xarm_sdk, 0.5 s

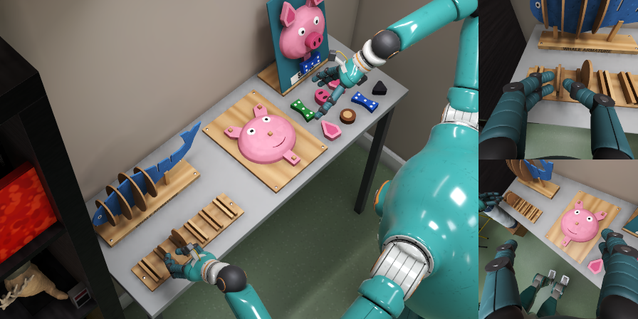R 430 -154 285, 53 40 -75, 37 -90 -22, 126, tips 0 -75 146, 12 74 147, -12 74 147. L 600 357 85, 81 -19 -55, -25 -97 -5, 13, tips 0 16 145, 12 -14 147, -12 -14 146. Base. Camera 77 1021 1778, 25 -50 -83, -89 -46 0
right.set_servo_cartesian([429.7, -154.2, 285.1, -163.9, -38.5, 12.1])
right.set_gripper_position(850)
right.move_thumb(0.0, -74.9, 145.6)
right.move_index(11.5, 73.6, 146.7)
right.move_middle(-11.5, 73.6, 146.7)
left.set_servo_cartesian([599.9, 357.5, 85.1, -175.1, -56.5, -18.8])
left.set_gripper_position(85)
left.move_thumb(0.0, 15.6, 145.2)
left.move_index(11.5, -14.0, 146.6)
left.move_middle(-11.5, -14.3, 146.1)
base.move(0.0, 0.0, 0.0)

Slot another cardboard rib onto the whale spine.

right.set_servo_cartesian([429.9, -154.2, 284.7, -164.0, -38.4, 12.1])
left.set_servo_cartesian([614.8, 351.9, 50.7, -175.2, -59.5, -18.8])
left.set_gripper_position(90)
left.move_thumb(0.0, 16.2, 145.5)
left.move_index(11.5, -14.6, 147.1)
left.move_middle(-11.5, -15.2, 146.7)
base.move(0.0, 0.2, 0.0)
